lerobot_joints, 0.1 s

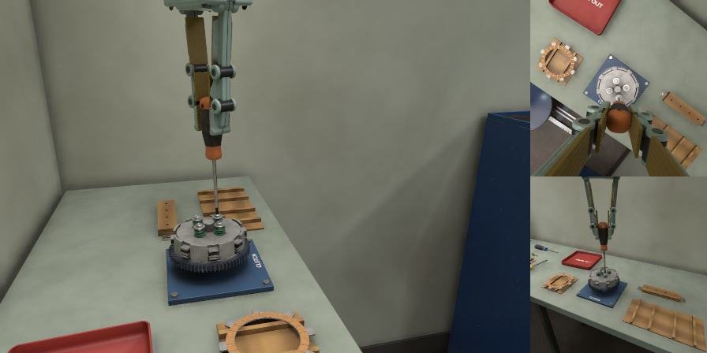R joints 3 32 100 0 48 -70, 795 -35 271, 0 0 -100, 92 -39 0, 31. Torso joints 153. Base. Camera 429 524 395, 41 -85 -32, -90 -44 0
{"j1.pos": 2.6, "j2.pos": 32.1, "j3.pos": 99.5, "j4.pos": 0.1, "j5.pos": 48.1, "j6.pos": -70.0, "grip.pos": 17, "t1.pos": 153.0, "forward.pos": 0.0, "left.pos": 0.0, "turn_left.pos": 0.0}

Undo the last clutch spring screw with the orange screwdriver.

{"j1.pos": 2.7, "j2.pos": 32.1, "j3.pos": 99.7, "j4.pos": 0.0, "j5.pos": 48.2, "j6.pos": -90.8, "grip.pos": 12, "t1.pos": 152.9, "forward.pos": 0.0, "left.pos": 0.0, "turn_left.pos": 0.0}
